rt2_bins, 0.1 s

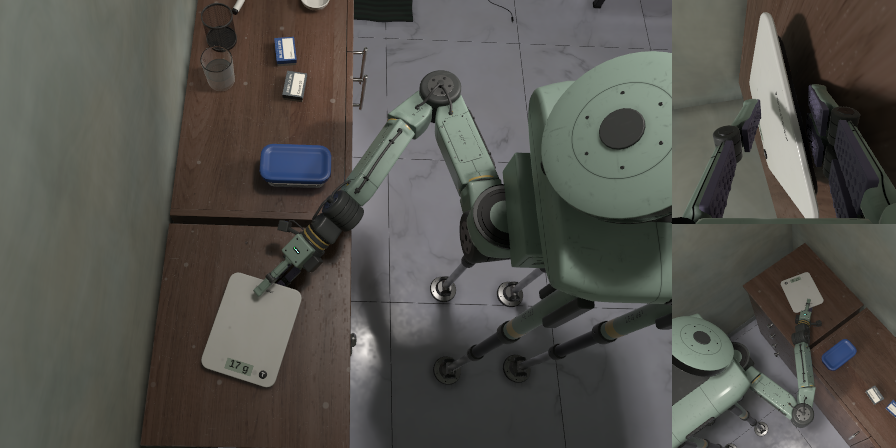R 697 84 43, 67 60 -44, -32 -29 -90, 40. Camera 585 421 1322, -3 -36 -93, -100 -2 4

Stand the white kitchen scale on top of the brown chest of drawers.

0 127 127 127 120 137 128 170
